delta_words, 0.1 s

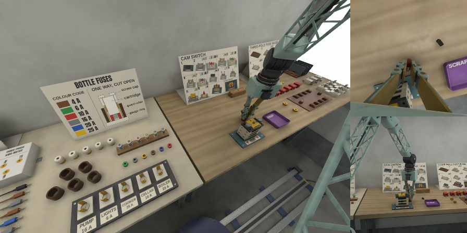R 435 561 544, 0 100 -1, 100 0 1, 13. Base. Camera 602, 0 72 69, 100 0 0

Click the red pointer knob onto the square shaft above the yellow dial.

R left 1 up 26 near 3 tipaway 1 cw 4 close 5 B500500500
